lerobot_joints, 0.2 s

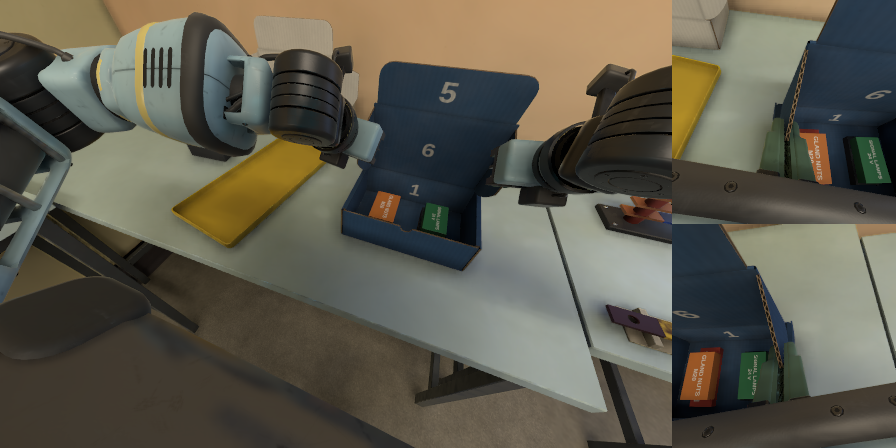R joints 139 36 -93 115 61 -77 73, 593 -111 161, 69 9 -72, 17 -99 4, 3. L joints 137 40 -93 120 53 -77 76, 593 132 161, 75 -8 -65, -14 -99 -4, 3. Torso joints 298. Base. Head 22 49. Camera 219 29 395, 61 24 -76, 37 -93 0
{"right_j1.pos": 138.8, "right_j2.pos": 36.2, "right_j3.pos": -93.3, "right_j4.pos": 114.8, "right_j5.pos": 60.7, "right_j6.pos": -76.8, "right_j7.pos": 73.0, "right_grip.pos": 3, "left_j1.pos": 136.9, "left_j2.pos": 40.5, "left_j3.pos": -93.0, "left_j4.pos": 119.5, "left_j5.pos": 53.3, "left_j6.pos": -76.7, "left_j7.pos": 75.5, "left_grip.pos": 3, "t1.pos": 298.1, "forward.pos": 0.0, "left.pos": 0.0, "turn_left.pos": 0.0, "pan.pos": 21.9, "tilt.pos": 49.2}

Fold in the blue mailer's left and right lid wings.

{"right_j1.pos": 138.1, "right_j2.pos": 32.2, "right_j3.pos": -93.8, "right_j4.pos": 115.4, "right_j5.pos": 57.2, "right_j6.pos": -83.2, "right_j7.pos": 84.8, "right_grip.pos": 4, "left_j1.pos": 135.2, "left_j2.pos": 36.1, "left_j3.pos": -94.3, "left_j4.pos": 121.2, "left_j5.pos": 45.6, "left_j6.pos": -84.7, "left_j7.pos": 88.6, "left_grip.pos": 4, "t1.pos": 298.9, "forward.pos": 0.0, "left.pos": -0.1, "turn_left.pos": 0.0, "pan.pos": 21.8, "tilt.pos": 49.2}
